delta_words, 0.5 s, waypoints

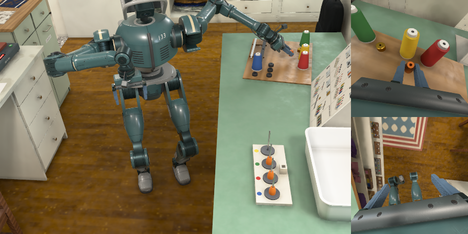R -254 958 1312, 0 100 0, -97 0 -23, 110. L 559 1105 1862, 76 65 -8, -11 0 -99, 24. Base. Camera 1168, -4 63 77, 100 7 0

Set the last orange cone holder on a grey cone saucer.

R right 0 L left 66 up 30 near 186 cw 1 close 23 B500500500
